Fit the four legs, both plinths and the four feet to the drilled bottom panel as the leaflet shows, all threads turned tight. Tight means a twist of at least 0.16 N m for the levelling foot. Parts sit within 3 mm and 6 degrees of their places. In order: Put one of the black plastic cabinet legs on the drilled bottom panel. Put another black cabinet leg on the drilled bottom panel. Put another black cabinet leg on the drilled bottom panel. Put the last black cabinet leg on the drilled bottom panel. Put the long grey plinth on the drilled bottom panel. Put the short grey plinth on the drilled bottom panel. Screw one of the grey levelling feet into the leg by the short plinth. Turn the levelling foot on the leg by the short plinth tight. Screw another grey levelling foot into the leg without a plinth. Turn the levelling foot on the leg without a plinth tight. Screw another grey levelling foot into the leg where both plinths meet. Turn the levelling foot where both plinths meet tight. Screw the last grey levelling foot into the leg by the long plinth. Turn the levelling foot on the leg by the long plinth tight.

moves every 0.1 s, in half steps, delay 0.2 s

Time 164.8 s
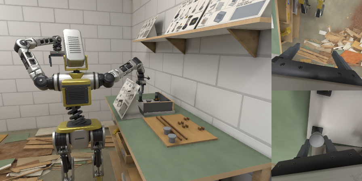C513 R514606689499600501549502413049e501527622 L338536626500600500404500471110e304497564

R499502497496606500500
R499502497496606500500
R499502497495606502500
R497502496496606503500
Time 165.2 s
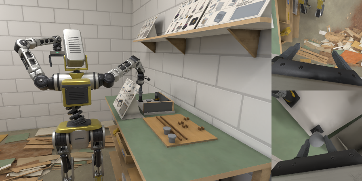C513 R514606689499600502471501404049e497524624 L338536626500600500404500471110e304497564

R497502496496606503500
R496502498496606503500
R496502498496604504500
R496502498496604503500
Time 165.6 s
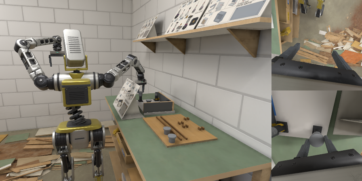C513 R514606689500600502411501455049e491521627 L338536626500600500404500472110e304497564

R495502497498582504500
R496502498498540504500
hold
R497502501501500503500
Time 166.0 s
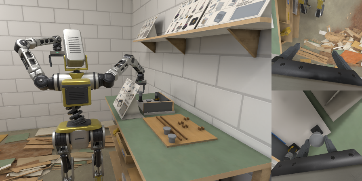C513 R514606689500600500404500527049e486520630 L338536626500600500404500472110e304497564

hold
hold
R497502501501498503510
hold
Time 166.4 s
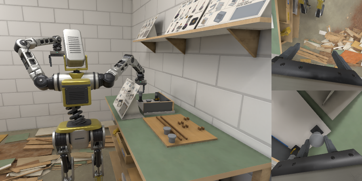C513 R514606689500600500405500531049e485520631 L338536626500600500404500472110e304497564

hold
R499500502
R499500502500476500500
R500500500500434500500
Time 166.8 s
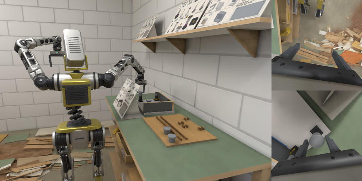C513 R514607689499600500405499530059e486520630 L338536626500600500404500471110e304497564

R502498501500404500500
R500500500502394501500
R500500500502394501500
R500500500501396498500
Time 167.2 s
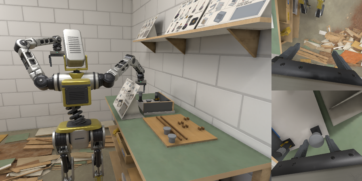C513 R514607689499600500401499488059e489521629 L338536626500600500404500471110e304497564

R502500501501396498500
R500500500500394500500
R500500500502394501500
R500500500502394501500
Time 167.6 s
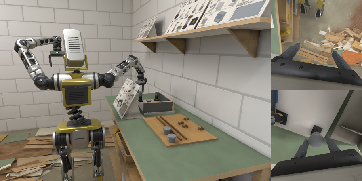C513 R514607689499600500440500420059e494523626 L338536626500600500404500471110e304497564

R500500500500394500500
R500500500503396499500
R500500500503396499500
R500500500500394500500
